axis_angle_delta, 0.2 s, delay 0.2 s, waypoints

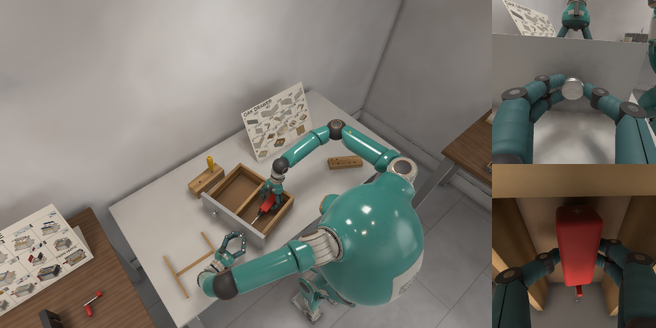R 405 133 69, -7 30 -95, -96 -27 -1, 34, tips 0 -22 142, 12 30 148, -12 30 148. L 345 348 68, 26 -97 -2, -97 -26 1, 20, tips 0 19 144, 12 -19 146, -12 -18 146. Base. Camera -144 668 1403, 48 -36 -80, -61 -79 -2

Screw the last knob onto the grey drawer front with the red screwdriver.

right position: 0.0 0.0 0.1; rotation: 0.94 0.34 -0.03 0.1; gripper: 2.0; thumb: 0.0 3.9 -2.3; index: 0.0 -3.9 -1.5; middle: 0.0 -4.0 -1.8
left position: 0.1 -0.6 0.0; rotation: 0.19 -0.04 -0.98 0.5; gripper: 0.6; thumb: 0.0 -3.2 -1.6; index: 0.0 3.0 -1.5; middle: 0.0 2.9 -1.4
base: 0.0 0.0 0.0
